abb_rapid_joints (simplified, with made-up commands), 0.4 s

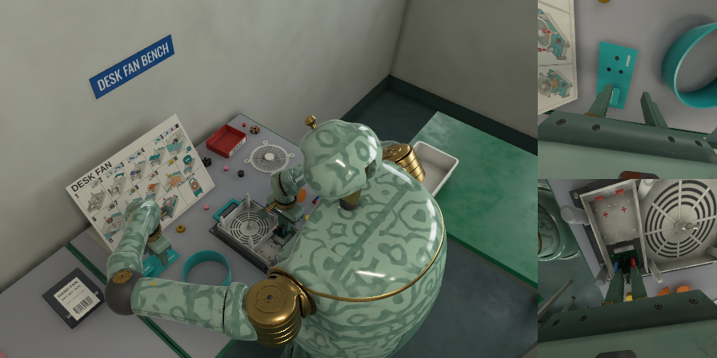R joints 57 37 -78 128 98 -122 37, 321 -126 75, 0 -1 -100, 100 0 0, 13. L joints 89 33 -104 79 111 -85 -18, 541 205 76, -1 1 -100, -100 1 1, 50. Torso joints 329. Base. Camera -158 519 1231, 42 -50 -76, -77 -64 0
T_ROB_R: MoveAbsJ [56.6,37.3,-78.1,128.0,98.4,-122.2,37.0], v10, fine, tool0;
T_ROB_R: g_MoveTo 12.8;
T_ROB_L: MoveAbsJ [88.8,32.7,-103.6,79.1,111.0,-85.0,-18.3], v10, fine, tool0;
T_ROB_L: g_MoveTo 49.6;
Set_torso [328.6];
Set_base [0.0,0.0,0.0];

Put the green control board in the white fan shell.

T_ROB_R: MoveAbsJ [54.6,37.1,-78.1,127.1,95.4,-121.0,35.4], v30, fine, tool0;
T_ROB_R: g_MoveTo 6.2;
T_ROB_L: MoveAbsJ [84.8,30.4,-101.6,67.2,110.1,-82.7,-28.3], v150, fine, tool0;
Set_base [0.0,-0.1,0.0];
